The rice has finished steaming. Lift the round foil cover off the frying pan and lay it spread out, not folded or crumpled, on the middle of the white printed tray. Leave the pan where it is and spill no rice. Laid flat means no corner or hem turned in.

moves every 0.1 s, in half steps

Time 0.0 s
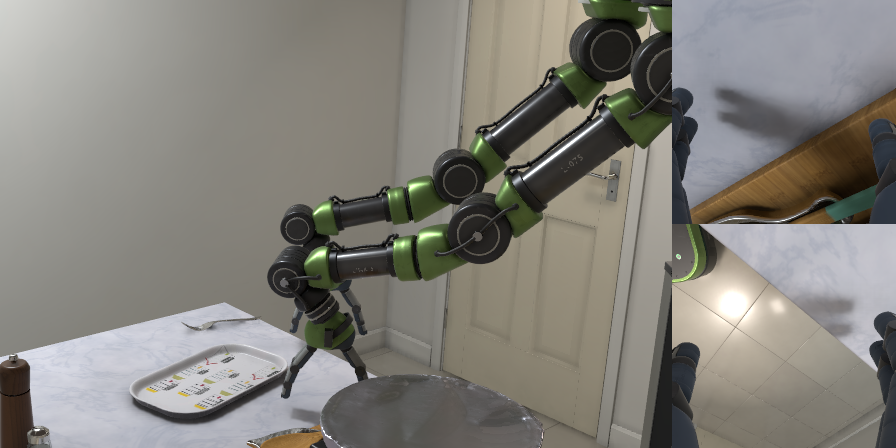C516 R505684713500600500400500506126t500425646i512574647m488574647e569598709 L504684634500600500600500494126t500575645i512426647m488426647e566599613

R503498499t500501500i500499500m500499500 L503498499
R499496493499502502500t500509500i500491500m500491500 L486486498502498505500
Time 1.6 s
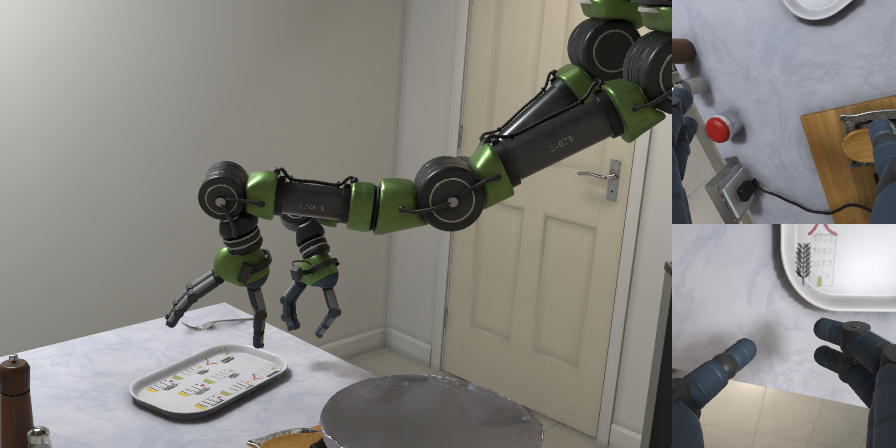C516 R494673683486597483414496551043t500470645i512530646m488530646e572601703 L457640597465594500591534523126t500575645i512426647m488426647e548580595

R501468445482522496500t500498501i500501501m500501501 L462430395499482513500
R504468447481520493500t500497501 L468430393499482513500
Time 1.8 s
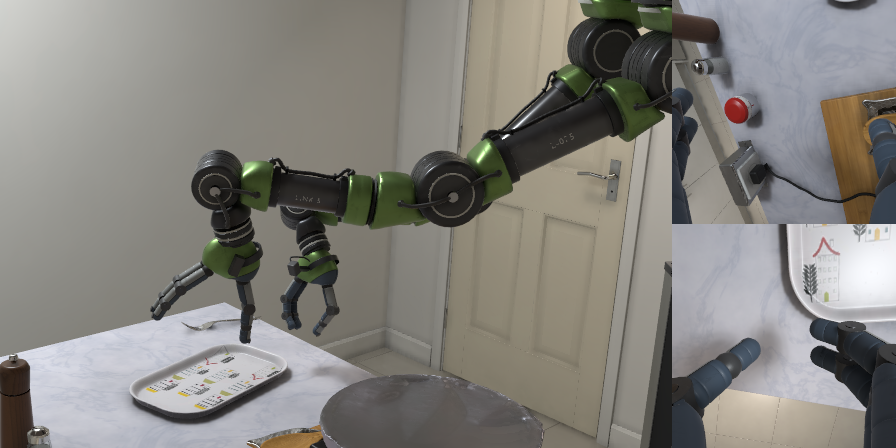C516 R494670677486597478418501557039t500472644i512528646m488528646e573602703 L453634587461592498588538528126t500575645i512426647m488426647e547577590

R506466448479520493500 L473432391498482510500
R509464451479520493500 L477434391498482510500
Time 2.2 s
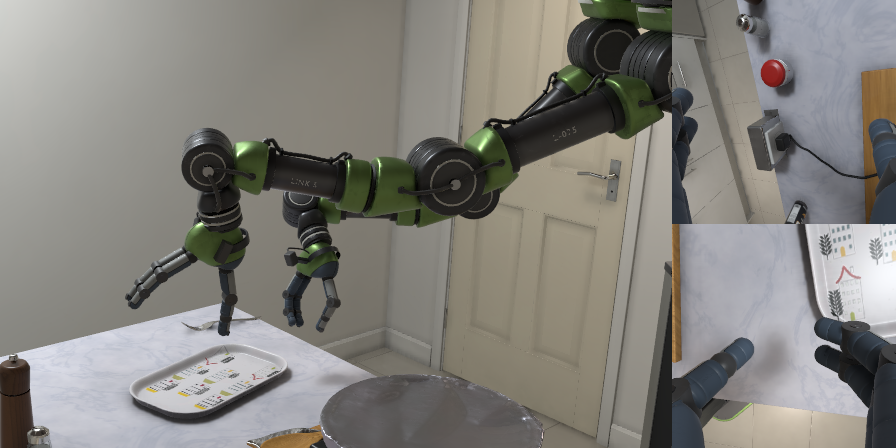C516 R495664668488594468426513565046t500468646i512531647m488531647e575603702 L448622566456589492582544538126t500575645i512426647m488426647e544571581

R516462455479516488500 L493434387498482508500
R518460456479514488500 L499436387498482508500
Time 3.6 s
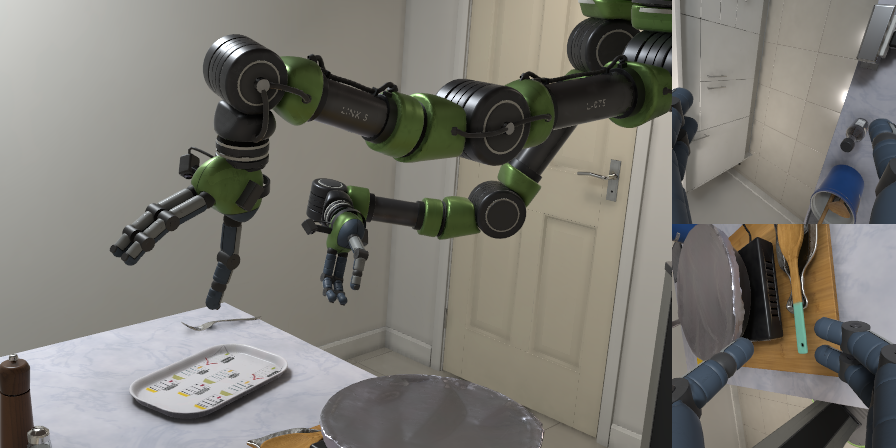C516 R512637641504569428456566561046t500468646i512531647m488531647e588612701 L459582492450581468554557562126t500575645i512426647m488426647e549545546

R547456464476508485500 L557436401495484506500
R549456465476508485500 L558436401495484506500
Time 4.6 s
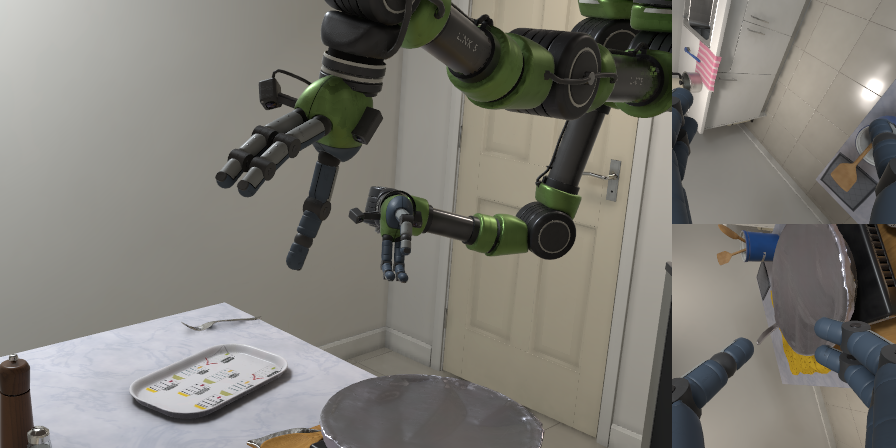C516 R533618623503543410486589542046t500468646i512531647m488531647e613622700 L487555449454574451532566568126t500575645i512426647m488426647e564527526

R546464472486514483500 L584434426493482506500
R541468477489512486500 L580436435493484506500
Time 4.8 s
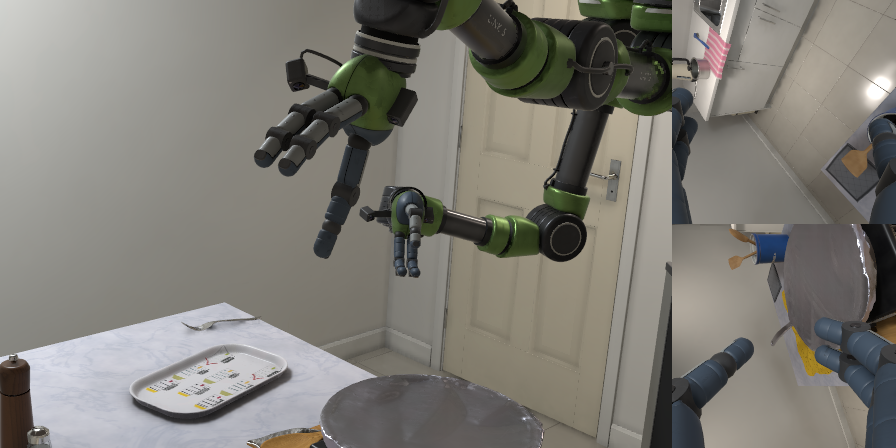C516 R538614620501538408495592538046t500468646i512531647m488531647e618623701 L496547440456571446526568569126t500575645i512426647m488426647e568523523

R537470482490512489500 L573444446496486505500
R527478490493510492500 L552458462497490503500
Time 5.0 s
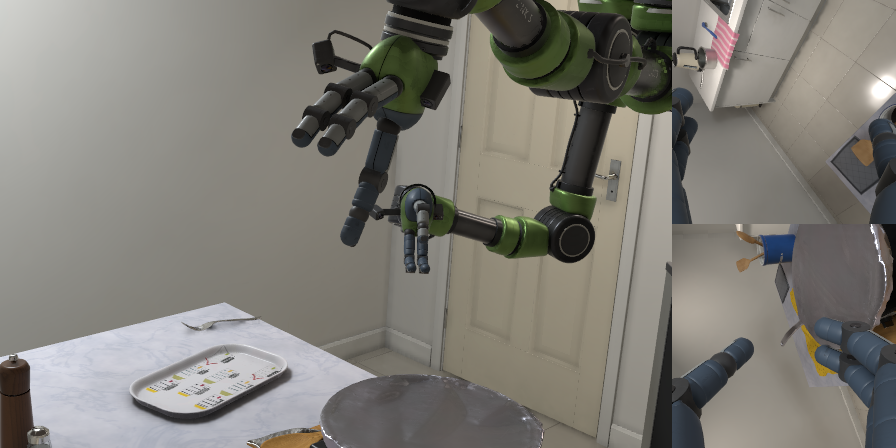C516 R541612618499536407498593536046t500468646i512531647m488531647e623624701 L501543436457570444523569569126t500575645i512426647m488426647e571521520

L531478481
R505496502 L513492500
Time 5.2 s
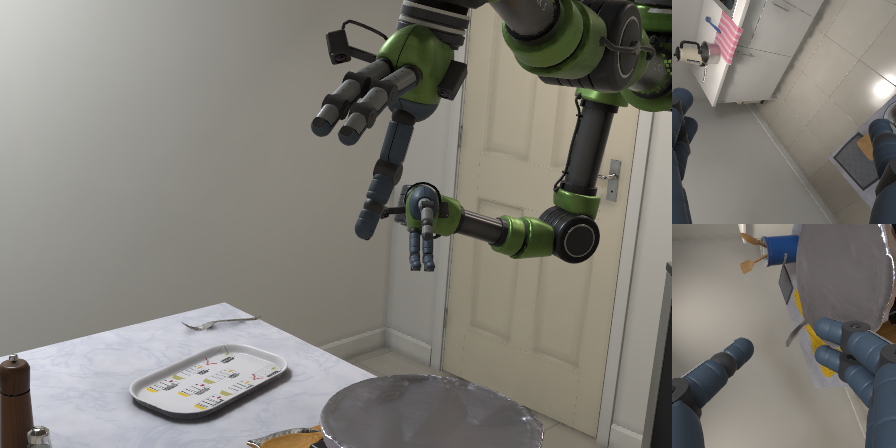C516 R542610618497535406501594535046t500468646i512531647m488531647e625624702 L504541433457570442521570569126t500575645i512426647m488426647e573517520

R501498503498500499500
hold
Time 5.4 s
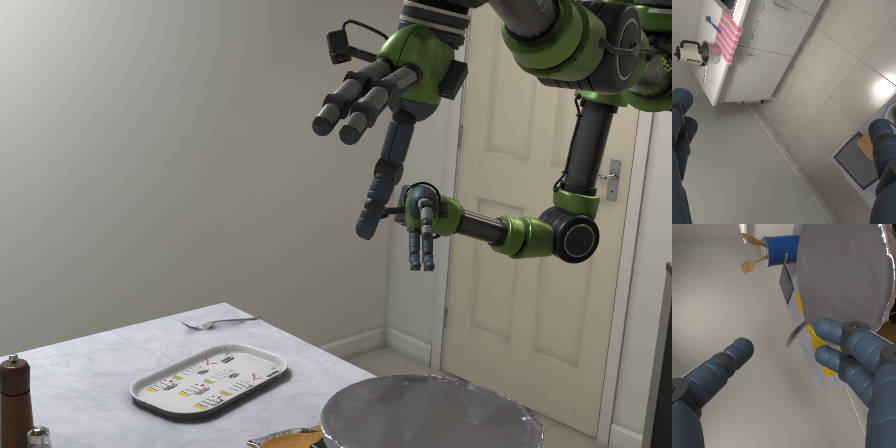C516 R542610618498535406501594535046t500468646i512531647m488531647e625624702 L504541433458570442521570569126t500575645i512426647m488426647e573518519

hold
R504502502 L505502504
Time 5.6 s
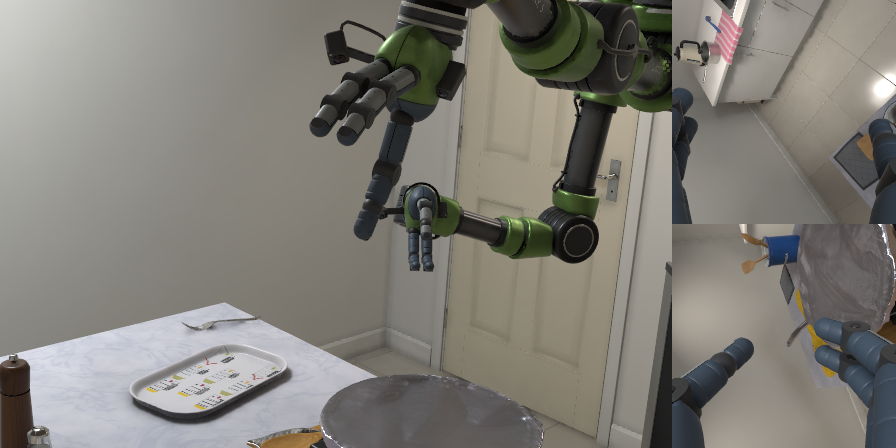C516 R542610618498534406501594534046t500468646i512531647m488531647e625624702 L504541433458570442521570569126t500575645i512426647m488426647e573518519

R504514502e496514498 L506512505e500512500
R504530502e496532498 L506528505e500530500
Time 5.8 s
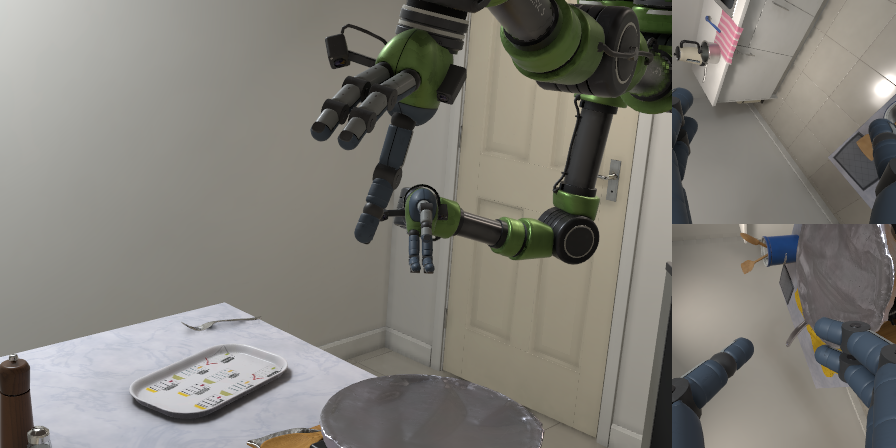C516 R542612617498534406501594534046t500468646i512531647m488531647e625625702 L504542433458570442521570569126t500575645i512426647m488426647e573519519

R503546503e496546498 L504546506e500548500
R501556503e498550499 L502558505e498562499
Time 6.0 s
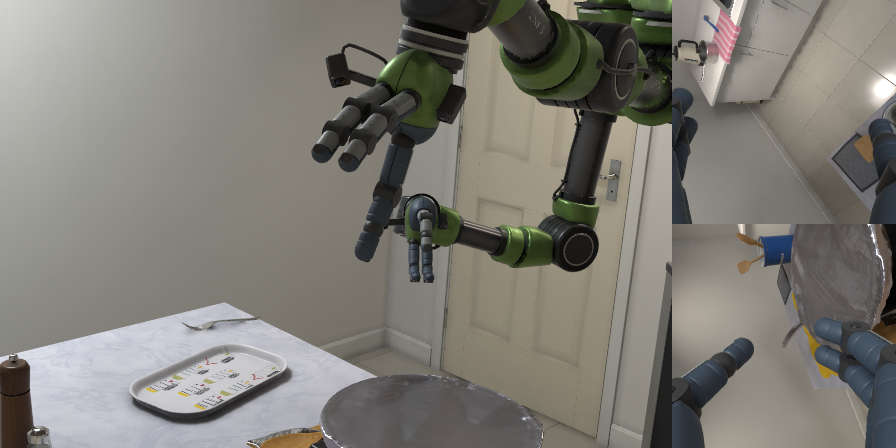C516 R542617618498534406501594534046t500468646i512531647m488531647e625629702 L504547433458570442521570569126t500575645i512426647m488426647e573523519

R501558503e498550499 L502558505e498562499
R501552503e498548499 L505550504e500554500
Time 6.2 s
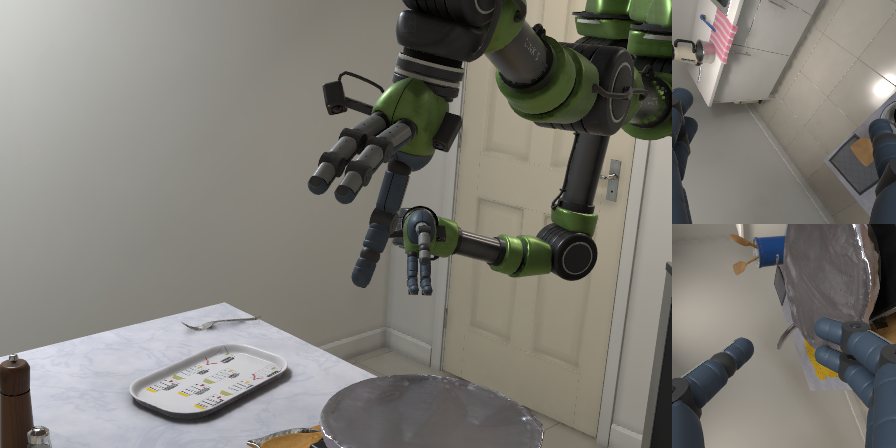C516 R542622617498534406501594534046t500468646i512531647m488531647e625634702 L504553433458570442521570569126t500575645i512426647m488426647e573530519

R504546502e496548498 L506544505e500546500
R504544502e496548498 L506542505e500542500
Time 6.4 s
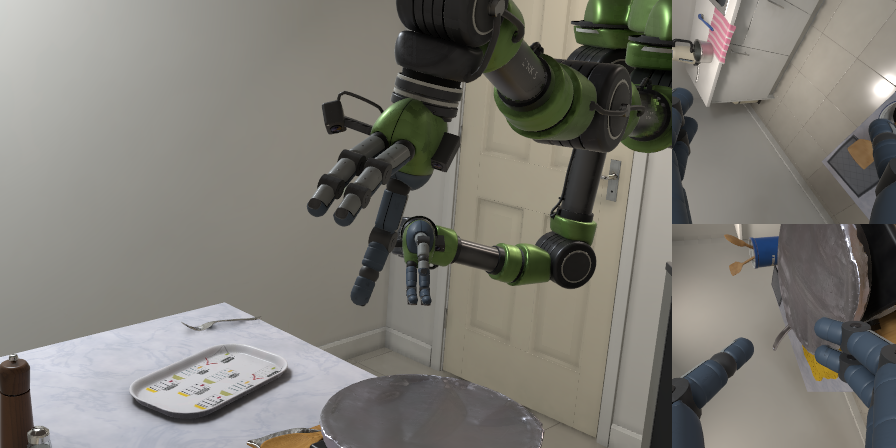C516 R542627617498534406501594534046t500468646i512531647m488531647e625638702 L504557433458570442521570569126t500575645i512426647m488426647e573535519

R504546502e496548498 L506544505e500544500
R503546503e496548498 L505544504e500542500
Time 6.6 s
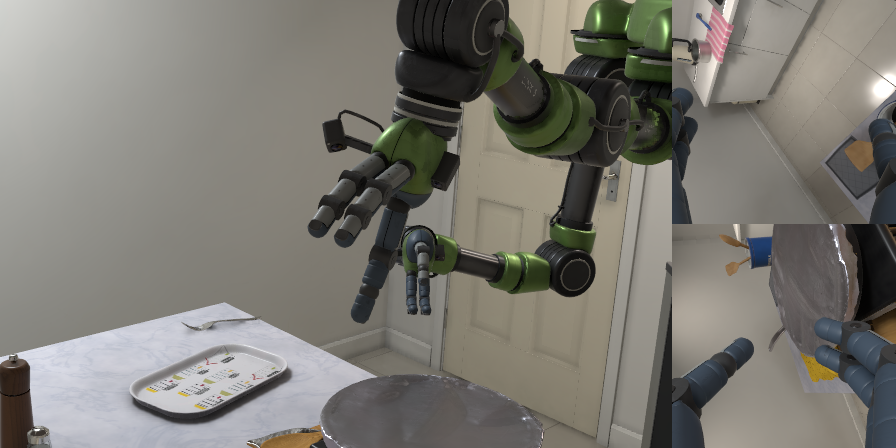C516 R542630617498534406501594534046t500468646i512531647m488531647e625642702 L504560433458570442521570569126t500575645i512426647m488426647e573539519

R503546503e496548498 L505546504e500544500
R501546503e496548498 L503546503e500542500
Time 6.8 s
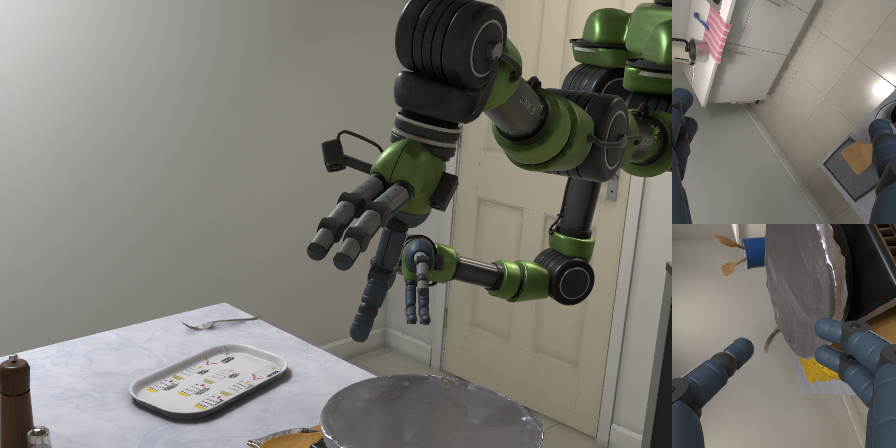C516 R542636618498534406501594534046t500468646i512531647m488531647e625647702 L504566433458570442521570569126t500575645i512426647m488426647e573543519

R502540501e496548498 L505540504e501534503
R504528502e495542498 L505526504e501516503
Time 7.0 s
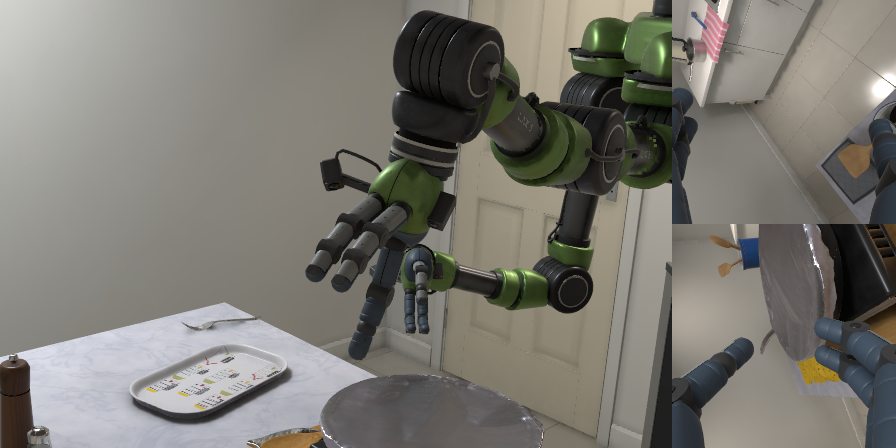C516 R542639617498534406501594534046t500468646i512531647m488531647e625651702 L504570433458570442521570569126t500575645i512426647m488426647e573547519

hold
hold
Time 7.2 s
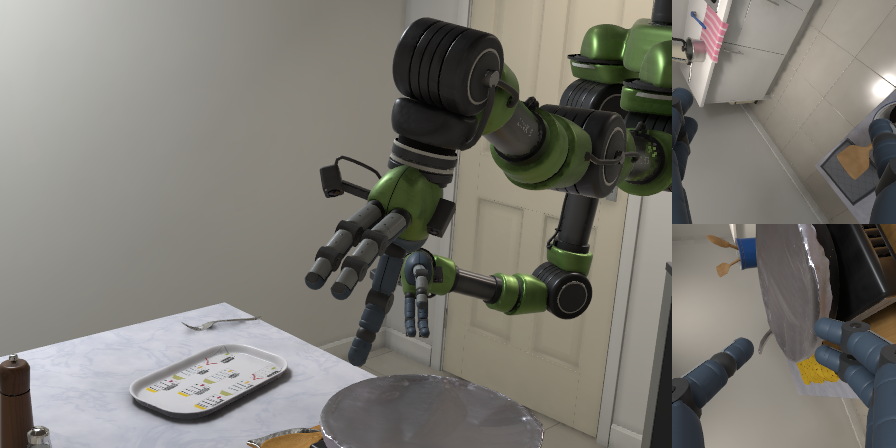C516 R542640617498534406501594534046t500468646i512531647m488531647e625654702 L504571433458570442521570569126t500575645i512426647m488426647e573548519

hold
R501500503
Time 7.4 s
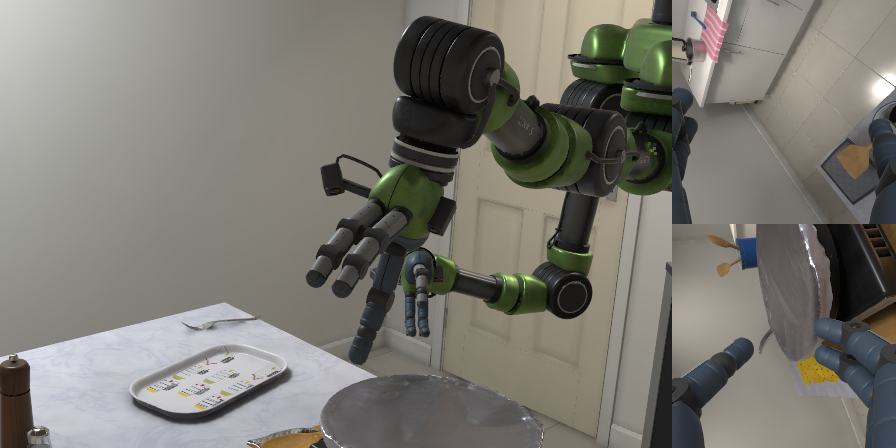C516 R542640618498534406501594534046t500468646i512531647m488531647e625654702 L504570433458570442521570569126t500575645i512426647m488426647e573548519

hold
hold
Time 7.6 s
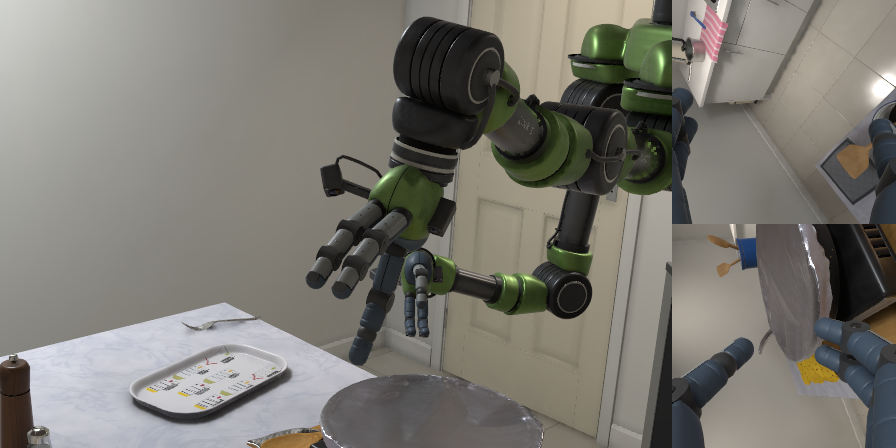C516 R542640618498534406501594534046t500468646i512531647m488531647e625654702 L504571433458570442521570569126t500575645i512426647m488426647e573547519

R504526491
R505552480497500501500
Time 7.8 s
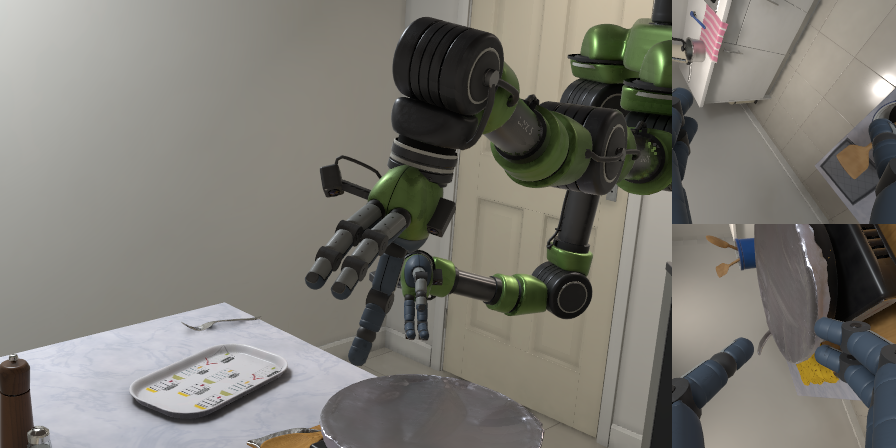C516 R542643616498534406501594534046t500468646i512531647m488531647e625654702 L504571433458570442521570569126t500575645i512426647m488426647e573547519

R504572467496500500500
R504574458496500500500
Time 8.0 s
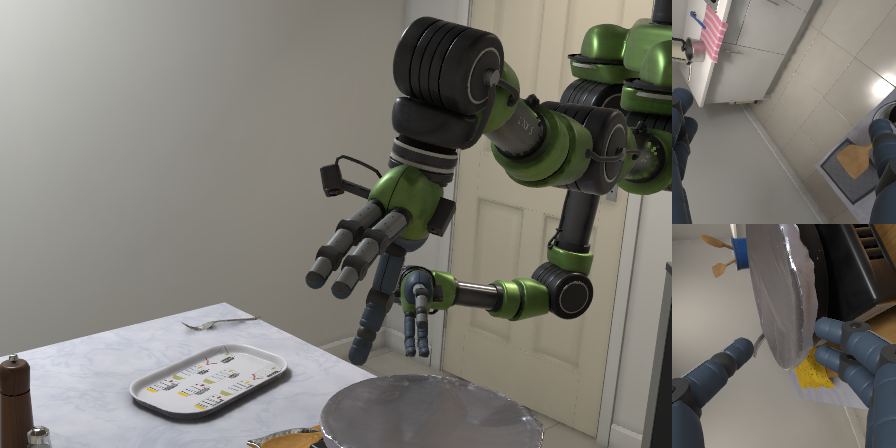C516 R542650613498533406501594533046t500468646i512531647m488531647e625654701 L504571433458570442521570569126t500575645i512426647m488426647e573547519

R503568451496500500500
R504554449
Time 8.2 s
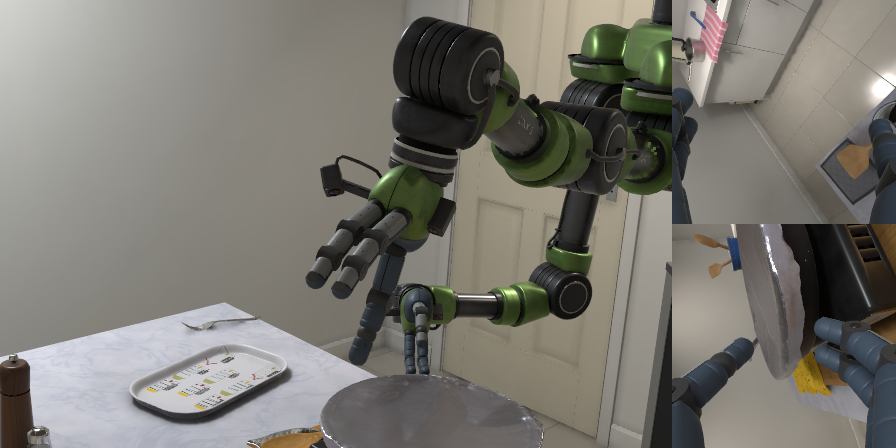C516 R542656608498531405501595531046t500468646i512531647m488531647e624654701 L504571433458570442521570569126t500575645i512426647m488426647e573547519

R503536451
R503522455
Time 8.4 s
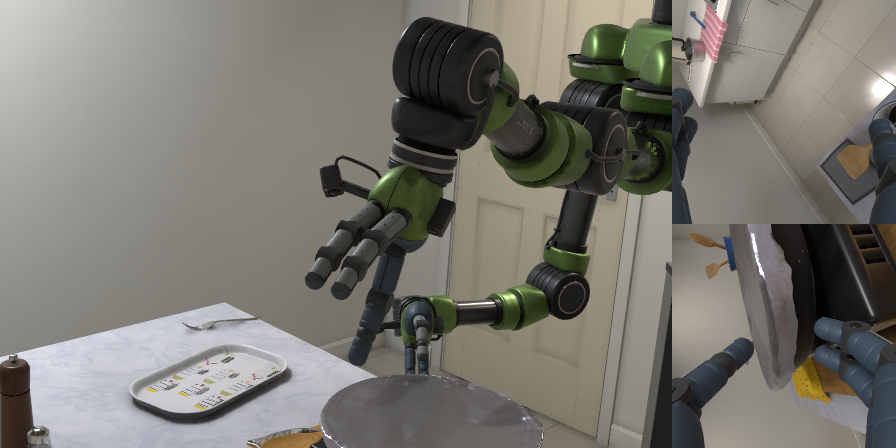C516 R542659605498531405501595531046t500468646i512531647m488531647e623654699 L504571433458570442521570569126t500575645i512426647m488426647e573547519

R503510470
hold
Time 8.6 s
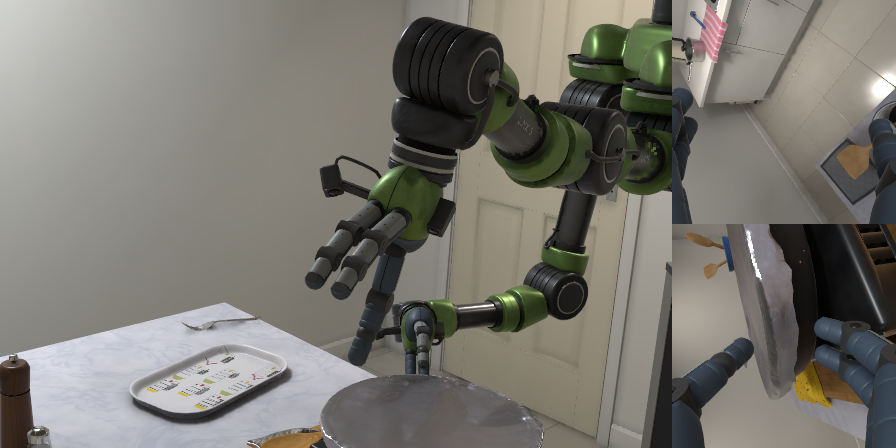C516 R542660601498531405501595531046t500468646i512531647m488531647e621654698 L504571433458570442521570569126t500575645i512426647m488426647e573547519

hold
hold
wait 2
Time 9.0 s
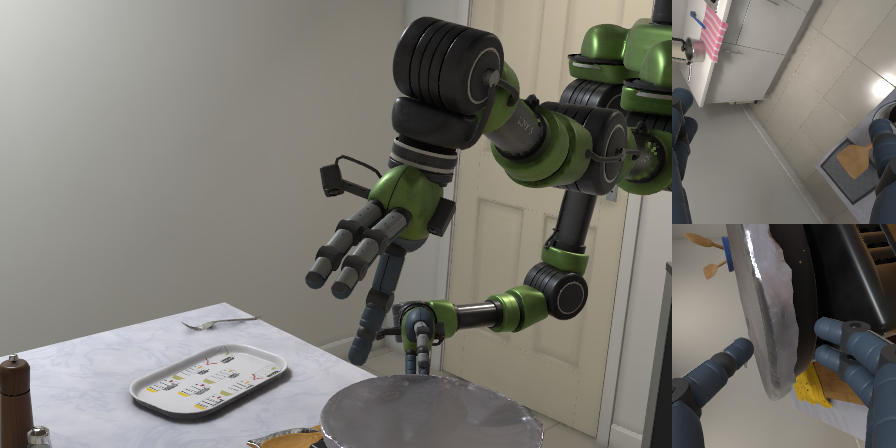C516 R543660601498531405501595531046t500468646i512531647m488531647e621654698 L504571433458570442521570569126t500575645i512426647m488426647e573547519

R503498503
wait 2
R504498491497500501500
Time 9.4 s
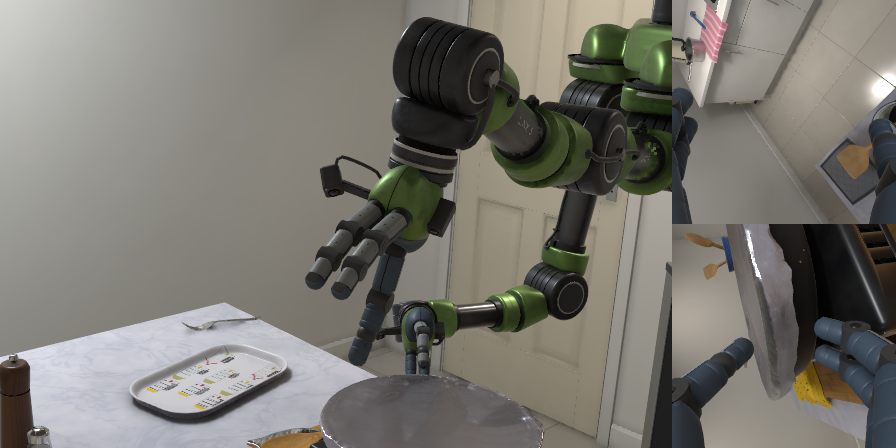C516 R543660601498531405501595531046t500468646i512531647m488531647e622654698 L504571433458570442521570569126t500575645i512426647m488426647e573547519

R504498477
R503498469
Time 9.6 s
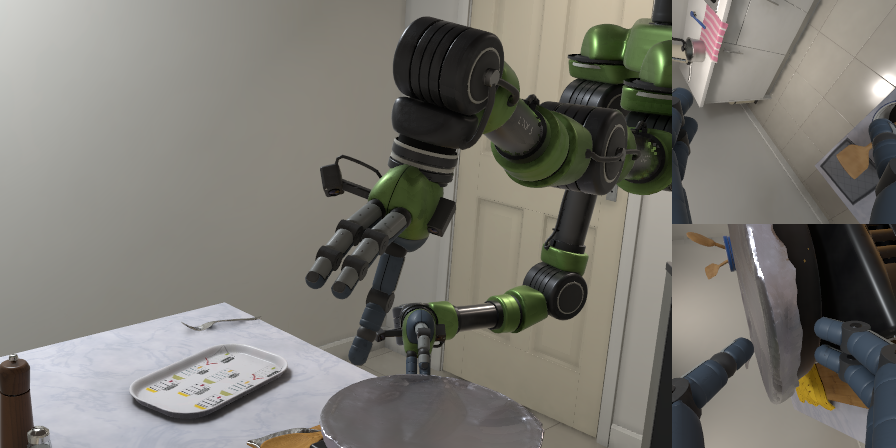C516 R543660598498530405501595530046t500468646i512531647m488531647e621654698 L504571433458570442521570569126t500575645i512426647m488426647e573547519

R503498469
R501492483496500500500
